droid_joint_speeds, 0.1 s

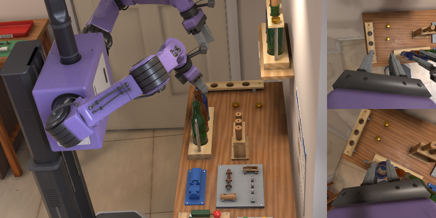R joints 119 -3 69 97 73 63 54, 441 163 171, 39 25 -89, 54 -84 0, 28. L joints -35 94 -129 124 66 92 -8, 471 330 251, 40 -13 -91, -31 -95 0, 44. Torso joints 692. Base. Camera 552 -1442 1288, -13 79 -60, 99 6 -13

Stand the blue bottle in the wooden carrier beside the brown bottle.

[-0.03, -0.02, -0.02, -0.03, -0.02, -0.02, 0.02, 0.54, 0.00, 0.00, 0.00, 0.00, 0.00, 0.00, 0.00, 0.53, -0.001, 0.000, 0.000, 0.00]
